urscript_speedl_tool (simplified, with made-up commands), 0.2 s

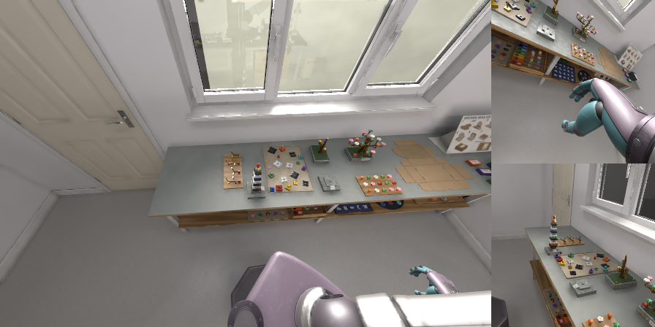R 680 807 12, 0 100 1, 35 -1 94, 50, tips 15 14 124, 24 80 125, 6 79 125, -10 40 66, -21 39 60. Base. Camera 1034, 0 80 60, 100 0 0

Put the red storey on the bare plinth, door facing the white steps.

speedl(in_tool([0.002, 0.004, 0.001, 0.00, 0.00, 0.00]), a=5)
rq_move(122)
set_thumb([0.000, 0.000, 0.000])
set_index([0.000, 0.000, 0.000])
set_middle([0.000, 0.000, 0.000])
set_ring([0.000, 0.000, 0.000])
set_little([0.000, 0.000, 0.000])
set_base([0.119, 0.027, 0.33])
